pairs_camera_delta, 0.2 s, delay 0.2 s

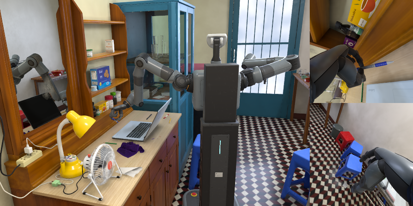R 835 -161 2028, 4 96 27, 99 -6 9, 52, tips 16 -1 124, 28 93 125, 6 43 74, -13 41 66. L -300 131 1897, -18 96 -21, 97 22 14, 0, tips 17 -36 107, 25 -54 109, 6 -45 64, -14 -42 57. Base. Camera 741, -3 -96 -28

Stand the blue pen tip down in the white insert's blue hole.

R: position x=+0 y=+0 z=+0 grip=+1 thumb thumb_x=+0 thumb_y=+0 thumb_z=+0 index index_x=+0 index_y=+0 index_z=+0 middle middle_x=+0 middle_y=+0 middle_z=+0 ring ring_x=+0 ring_y=+0 ring_z=-1 | L: position x=-30 y=+8 z=-92 rotation rx=-10.5 ry=+1.0 rz=+4.7 grip=+1 thumb thumb_x=+1 thumb_y=-3 thumb_z=-1 index index_x=+0 index_y=+4 index_z=-2 middle middle_x=+0 middle_y=+0 middle_z=+0 ring ring_x=+0 ring_y=+0 ring_z=+0 | base forward=+0 left=+0 turn_left=+0.0
